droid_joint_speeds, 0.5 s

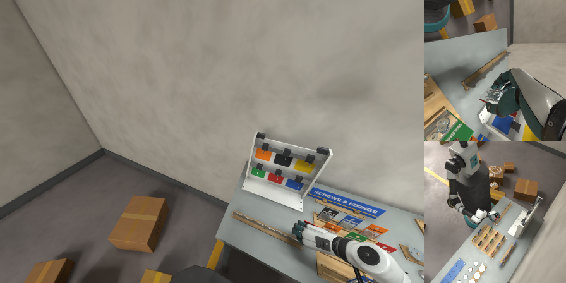R joints 3 29 92 -114 68 55, 454 -208 95, 67 0 -74, -20 96 -19, 40, tips 16 19 124, 21 69 125, 4 79 126, -13 74 122, -28 72 109. Torso joints 439. Base. Camera 70 33 751, 72 35 -60, 43 -90 0

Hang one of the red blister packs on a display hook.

[0.52, -0.56, -0.44, -0.55, 0.14, -0.01, 0.74, 0.000, 0.000, 0.000, 0.000, 0.000, 0.000, 0.000, 0.000, 0.000, 0.000, 0.000, 0.000, 0.000, 0.000, 0.000, 0.000, 0.000, 0.000, 0.000]
